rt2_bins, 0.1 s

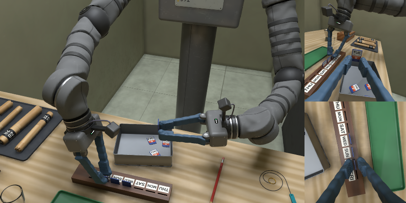R 731 -117 47, 8 27 -96, 100 3 9, 12. L 595 9 120, 25 -96 -12, -97 -25 0, 18. Camera 1090 134 613, -75 -24 -61, -30 95 0

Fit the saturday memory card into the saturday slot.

0 128 128 128 128 128 128 230 128 128 128 128 128 128 225
